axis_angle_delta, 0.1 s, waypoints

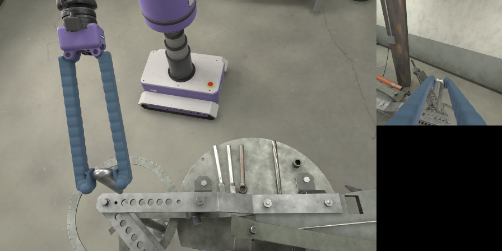R 218 -1027 1330, 25 -81 -53, -94 -34 7, 45. Camera 476 -1116 1894, -18 39 -90, 97 23 -10

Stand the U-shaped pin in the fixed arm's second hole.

position: -2.2 -1.6 0.4; rotation: 0.08 -0.41 -0.91 5.6; gripper: 3.5
